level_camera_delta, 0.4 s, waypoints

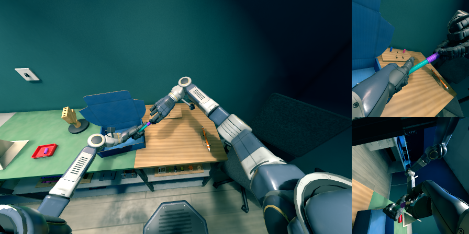R -112 447 380, -73 68 -9, -20 -33 -92, 6, tips 15 37 124, 24 57 126, 7 57 125, -10 40 62, -21 39 56. L -158 563 353, 87 49 -11, -9 -6 -99, 0, tips 64 -96 79, 23 -46 57, 5 -43 53, -12 -41 49, -28 -39 50. Base. Head -5 48. Camera 1482, 0 74 67, 100 0 0

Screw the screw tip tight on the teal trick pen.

R501500500479519498494t502517494i498491497m500494497r500501496l500500497 L500500500500500500500t495498500i500499499m500498499r500498496l499500497 B500500500 E500500
